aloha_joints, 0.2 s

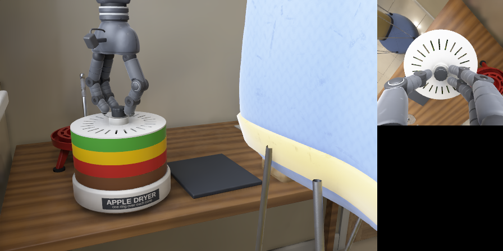R joints 103 5 -107 106 -71 7 160, 621 165 218, 1 0 -100, 86 51 1, 35, tips 0 -30 177, 15 28 178, -15 28 178. Torso joints 768. Base. Camera -141 389 400, 85 -44 -28, -46 -89 0
[1.800, 0.079, -1.873, 1.854, -1.235, 0.127, 2.797, 0.23, 0.000, -0.030, 0.177, 0.015, 0.028, 0.178, -0.015, 0.028, 0.178, 0.768, 0.000, 0.000, 0.000]

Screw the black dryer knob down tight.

[1.833, 0.071, -1.912, 1.860, -1.186, 0.148, 2.471, 0.24, 0.000, -0.030, 0.177, 0.015, 0.028, 0.178, -0.015, 0.028, 0.178, 0.768, 0.000, 0.000, 0.000]
